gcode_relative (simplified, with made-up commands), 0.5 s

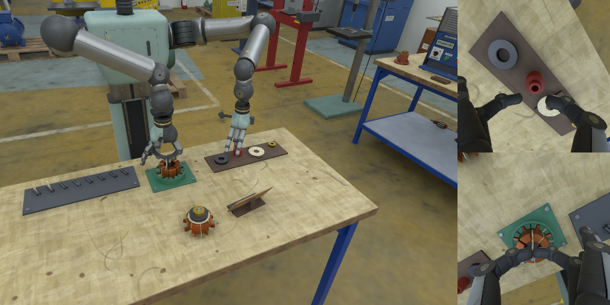R 520 8 109, 1 -1 -100, -43 -91 0, 0, tips 0 -10 129, 23 80 144, 0 5 130, -23 85 142. L 473 335 75, 1 0 -100, -71 71 -1, 34, tips 0 27 129, 23 -103 129, 0 -25 131, -23 -103 129. Base. Camera 1402 -196 771, -73 38 -57, 43 90 5

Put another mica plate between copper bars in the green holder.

T1 G91 G1 X0.8 Y5.5 Z-3.5 A-0.1 B0.0 C2.1 S0.0
T2 G91 G1 X-0.1 Y-0.4 Z0.2 A0.0 B0.0 C0.0 S33.6
